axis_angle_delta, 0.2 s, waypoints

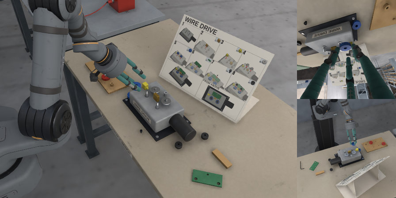R 591 147 139, 61 -3 -79, -36 88 -31, 46. Base. Camera 161 -584 877, 39 60 -70, 84 -54 2

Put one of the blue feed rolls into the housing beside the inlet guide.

position: 2.5 -2.0 0.7; rotation: 0.24 -0.09 0.97 2.1; gripper: 3.7
base: 0.0 0.0 0.0
